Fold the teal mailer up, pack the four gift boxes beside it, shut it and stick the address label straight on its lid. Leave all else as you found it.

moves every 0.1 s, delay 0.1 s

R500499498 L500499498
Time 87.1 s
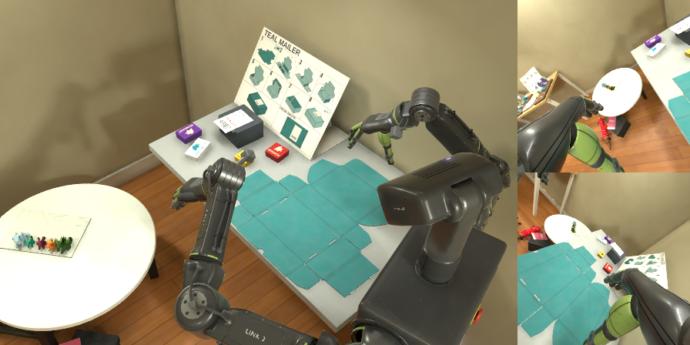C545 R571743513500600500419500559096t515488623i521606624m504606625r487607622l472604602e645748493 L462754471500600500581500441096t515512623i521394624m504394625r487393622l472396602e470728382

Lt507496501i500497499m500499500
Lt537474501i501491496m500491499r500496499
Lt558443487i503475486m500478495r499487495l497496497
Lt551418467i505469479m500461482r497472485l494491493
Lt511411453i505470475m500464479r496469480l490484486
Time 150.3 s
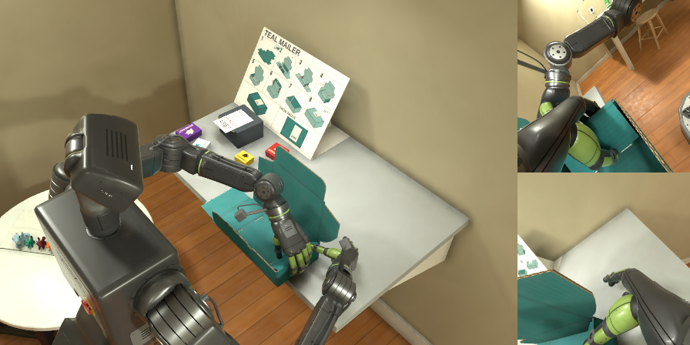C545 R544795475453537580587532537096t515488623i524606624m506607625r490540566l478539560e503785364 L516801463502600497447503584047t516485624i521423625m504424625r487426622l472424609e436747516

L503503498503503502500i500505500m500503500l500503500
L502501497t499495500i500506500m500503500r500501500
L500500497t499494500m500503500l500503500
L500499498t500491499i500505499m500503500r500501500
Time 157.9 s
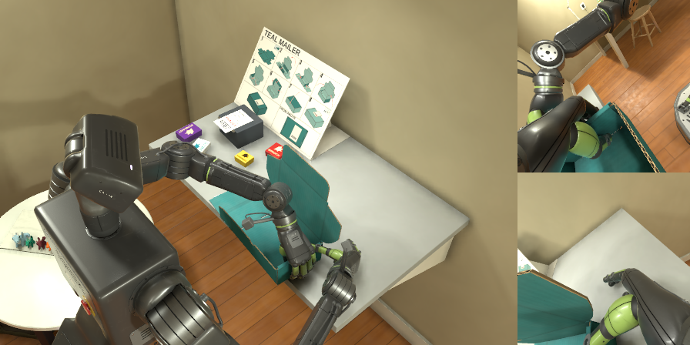C545 R547798477457537582589533532096t521475617i524606624m506607625r490540566l478539560e502786366 L518806460499600500450500586004t515462623i520443625m504443625r487444621l473438609e440749512

Rt478512502
R499499497t477511501 Lm501511494r501504498
R502486493t480510502
R509482484500500497500t486509501
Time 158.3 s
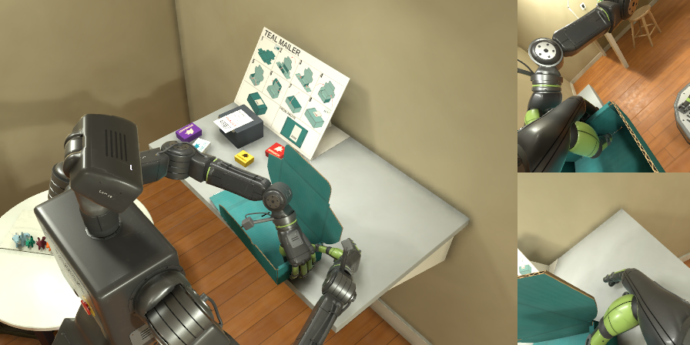C545 R547796476457537582589533532096t514479618i524606624m506607625r490540566l478539560e503785366 L518806460499600500450500586003t515461623i520443625m503443625r488444621l473438609e440749512

R517487473t493505501
R521493465t498503501
R522494464t507502503 Lr500501500
R517495473t509502503 L498498499500499500500
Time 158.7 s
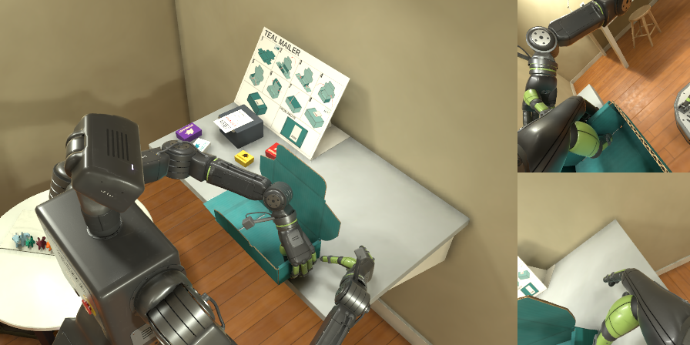C545 R555792464458538582589532532096t503486620i524606624m506607625r490540566l478539560e506782358 L518805460499600500449499586003t516462623i520443625m503444624r488446620l473438609e440749512

R507497488 L498498498500497500500e501496502
Rt505501501 L497498497500495500500
Rt504500501 L497498496500495500500
R499498500 L497498497500496500500
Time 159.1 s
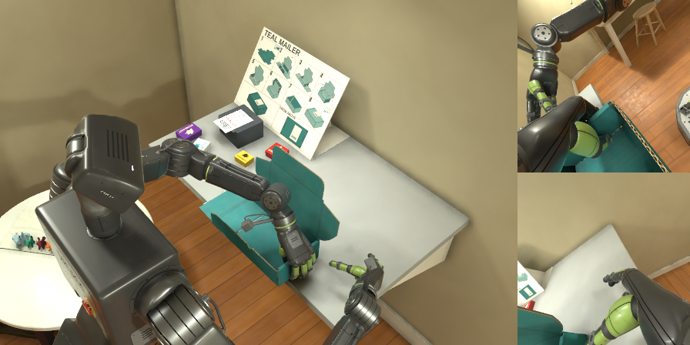C545 R559791459458538582589531532096t513488623i524606624m506607625r490540566l478539560e507780353 L518805459499600500445499584003t516462623i520443625m503444624r488445620l473438609e440748513

hold
hold
hold
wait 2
L499499500
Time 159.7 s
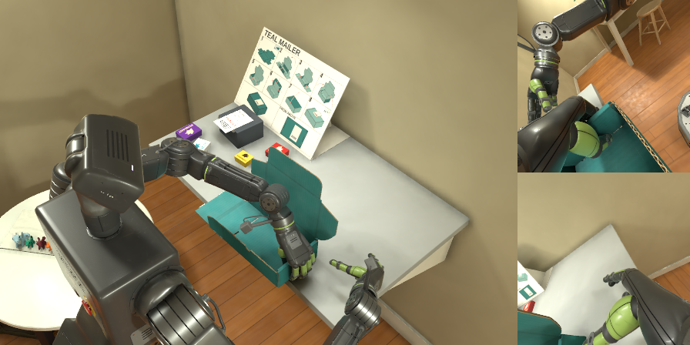C545 R559791459458538582589531532096t515487623i524606624m506607625r490540566l478539560e507780353 L518805458499600500443499582003t516462623i520443625m503444624r488445620l473438609e440748513

L499500500
hold
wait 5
Lt502476489m502511494
hold
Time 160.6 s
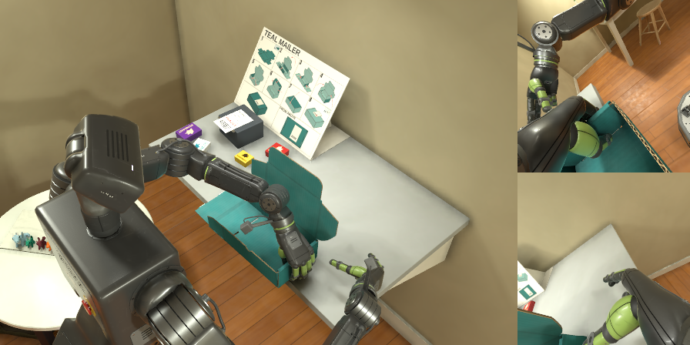C545 R559791459458538582589531532096t515487623i524606624m506607625r490540566l478539560e507780353 L518805458499600500443499582003t516462623i520443625m503444624r488445620l473438609e440748513

hold
hold
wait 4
R496497496499494495500t500517501i500485501m500488500 Lt501488496i500508497m499506497
R493496493498488489500 L499498500t500501500i500501500m500501500
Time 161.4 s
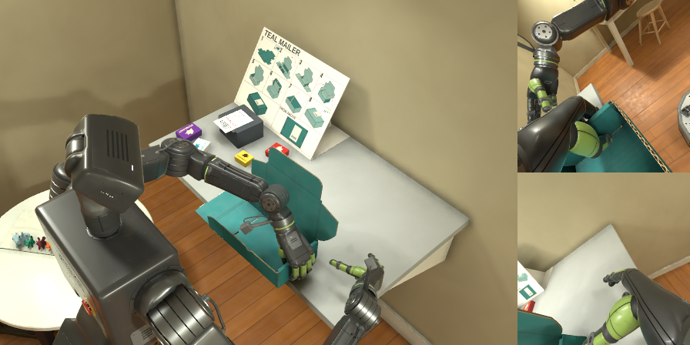C545 R558791459457538582589530533096t515488623i524606624m506606625r490540566l478539560e508779353 L518805458499600500443499582003t516462623i520443625m505444624r488445620l473438609e440748513

R493495491498486487500t500515501i500487500m500488500 L499497499t500502500i500498500m500498500r500498500l500498500
R492495491498485488500 L499497499t500503500i500496500m501496500r500495500l500495500
R493495491497485488500i500496500m500495500 L499497500t500509500i500489500m500492500r500491500l500490500
R493495491497485488500m500495500 Lt499518500i500484500m500487500r500486501l500488501
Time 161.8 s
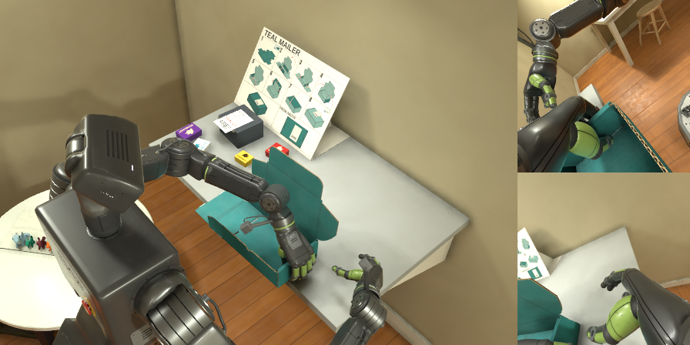C545 R555790454448550570585516551071t515505624i524590625m506593625r490540566l478539560e511776349 L518805458499600500443499582010t516466624i521440625m505442624r488442620l473435609e440747513

R493494492498486488500t500503500m500499500 L499498500t499514500i500488500m499487501l500490500
R494494492498486487500t500508500i500497500m500498500r500500499l501501499 L499498500t499508500m499490501r500489501
R494494492498485487500t499500500i500500501m500498500r500500501l501500500 L499497500l500498500
R493494492497485488500t500498500i500501500 L499497500
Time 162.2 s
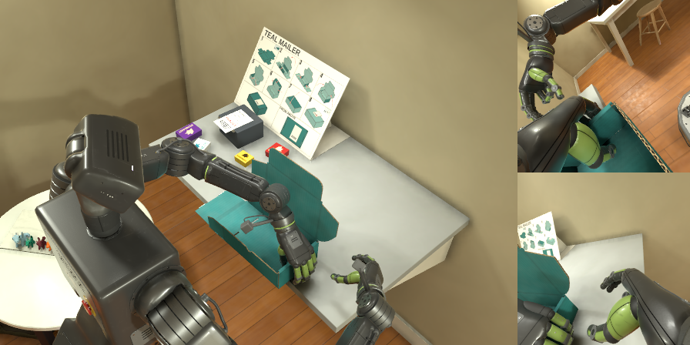C545 R553789450446561558575505566065t515508625i524587625m506590625r490540566l479539559e513773348 L518804458499600500443499582038t515480624i521426625m505428625r488430621l473424609e440747513

R494494492497486488500r500500501 L499496500
R494494492498486488500 L499494500
R494494492498486488500 L499491500
R494493492498486488500 L498489500
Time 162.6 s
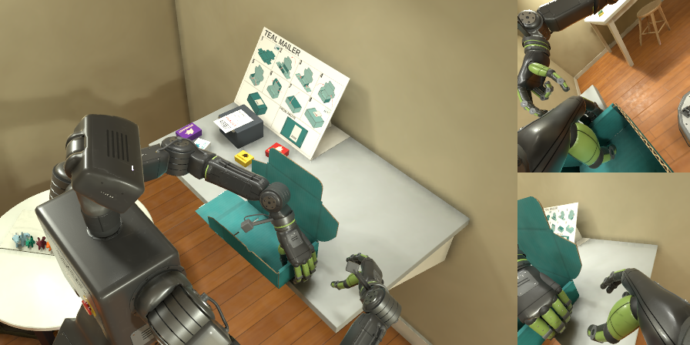C545 R551787446447573543559495581066t515507625i524588625m506588625r490540566l479539560e516770348 L518803458499600500443499582040t515481624i521426625m504426626r488426621l473424609e440747513

R494493493498485488500 L498487500
R494493494497485488500 L499487500
R495493494497486487500 L499487500
R495492494498486487500 L499487500
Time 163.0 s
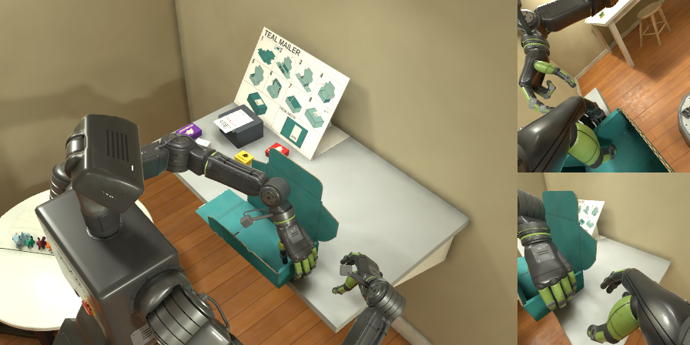C545 R549786442453584529538490592066t515506625i524588625m506588625r490540566l479539560e519767348 L518798458499600500443499582040t515481624i521426625m504426626r488426621l473424609e440744514

R494493493498486488500 L499486500
R494493494497486488500 L499486500
R494492494497486488500 L499487500
R494492495498486488500 L499488500
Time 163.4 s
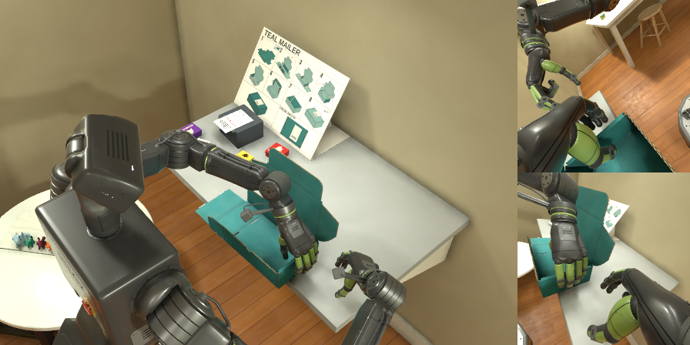C545 R548783439466592516515488598067t515506625i524588625m506588625r490540566l479539560e522763348 L518793458499600500443499582040t515481624i521426625m504426626r488426621l473424609e441742515

R494492495498486488500 L498487500
R494492495498486488500 L498486500
R493492495497486488500 L499487500
R493491495497485488500 L499487500e504491500
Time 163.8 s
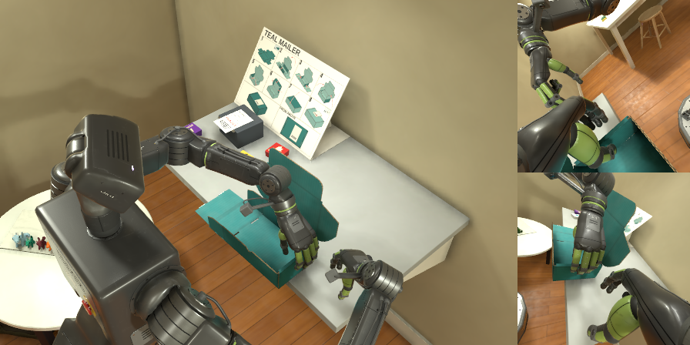C545 R547780436481598507492491599067t515506625i524588625m506588625r490540566l479539560e524760348 L518787458499600500443499582040t515481624i521426625m504426626r488426621l473424609e441739516

R493491495498485488500 L499487500e502491501
R492492497498487489500 L496488503499499499500e498494504
R487495507499492493500 L482491515497496497500
R482499518 L467493530494493495500
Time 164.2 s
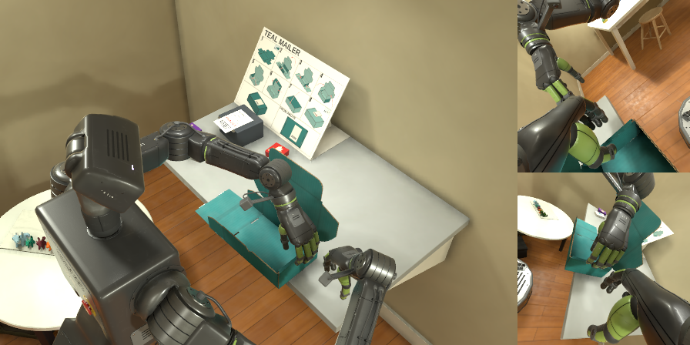C545 R545777434498600501470499595067t515506625i524588625m506588625r490540566l479539560e526757349 L518782458499600500443500582040t515481624i521426625m504426626r488426621l473424609e441736517

R479501524 L459495538493491493500
R479500524 L459496538493491493500
R479501522 L460496536493491494500
R480501521 L461497535493492494500e437502513
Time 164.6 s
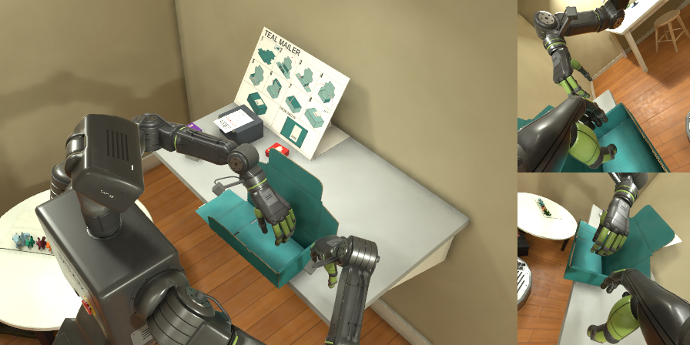C545 R537778443500600500467500595067t515506625i524588625m506588625r490540566l479539560e527760356 L503780473510599491434513574040t515481624i521426625m504426626r488426621l473424609e416739530

R480501522 L462500536494493495500e439499508
R480501522 L464504538495494496500e444497503
R480502522 L467509539497496498500e454498499
R480501522 L469512540499498500500
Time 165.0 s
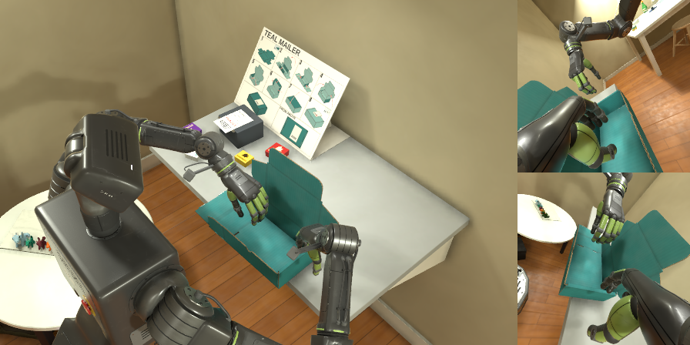C545 R528779453500600500467500595067t515506625i524588625m506588625r490540566l479539560e527762364 L487780489519597484427525564040t515481624i521426625m504426626r488426621l473424609e389739534

R480501522 L470514540500498501500
R481501522 L470514539
R482504522 L470514539500499500500
R483507521 L471514539500498500500
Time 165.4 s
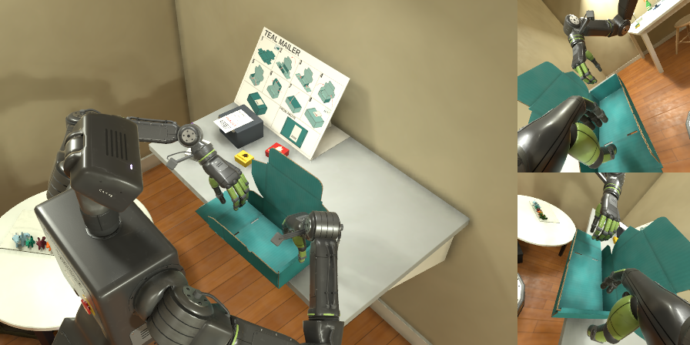C545 R520780463500600500467500595067t515506625i524588625m506588625r490540566l479539560e526765374 L474786507520597483425526561040t515481624i521426625m504426626r488426621l473424609e374739532

R485512520 L471514539
R488517518 L471514539501499501500
R491521516 L471515539501498501500e489496497
R494524514 L473513535e493497498
